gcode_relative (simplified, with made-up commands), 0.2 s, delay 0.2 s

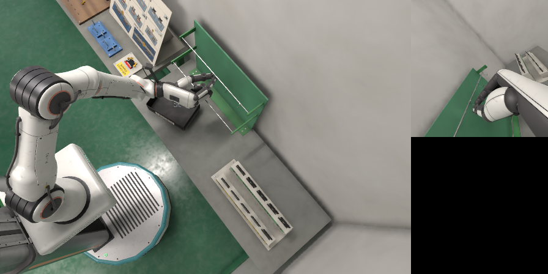R 763 42 285, 99 0 -15, 0 -100 0, 0, tips 21 57 177, 23 77 178, 9 62 102, -14 57 91, -30 56 82. Base. Camera 434 -340 1186, 18 22 -96, 79 -61 0

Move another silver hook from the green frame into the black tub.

G91 G1 X1.9 Y0.3 Z3.0
